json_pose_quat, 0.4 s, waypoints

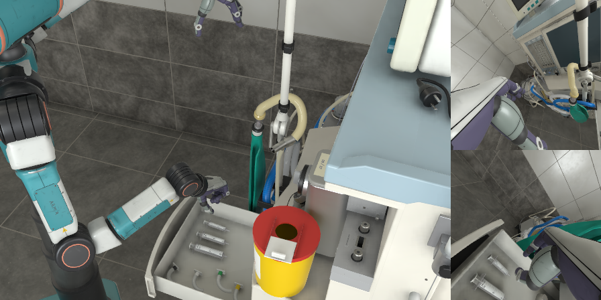R 453 -211 106, 18 -19 -96, 73 68 0, 11, tips 15 27 122, 15 69 123, 6 37 87, -9 31 78, -18 33 71. L 534 -73 607, 0 0 -100, -100 0 0, 93, tips 15 10 122, 21 -103 119, 4 -105 123, -13 -106 119, -28 -101 98. Camera 106 -1135 1225, 28 68 -67, 92 -39 0
{"right": {"position": [0.453, -0.211, 0.106], "rotation": [0.121, 0.394, 0.909, -0.054], "gripper": 0.011, "thumb": [0.015, 0.027, 0.122], "index": [0.015, 0.069, 0.123], "middle": [0.006, 0.037, 0.087], "ring": [-0.009, 0.031, 0.078], "little": [-0.018, 0.033, 0.071]}, "left": {"position": [0.534, -0.073, 0.607], "rotation": [0.000, 0.707, -0.707, 0.000], "gripper": 0.093, "thumb": [0.015, 0.010, 0.122], "index": [0.021, -0.103, 0.119], "middle": [0.004, -0.105, 0.123], "ring": [-0.013, -0.106, 0.119], "little": [-0.028, -0.101, 0.098]}}

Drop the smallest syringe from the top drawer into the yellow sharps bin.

{"right": {"position": [0.451, -0.210, 0.009], "rotation": [0.121, 0.399, 0.907, -0.055], "middle": [0.005, 0.036, 0.087]}}
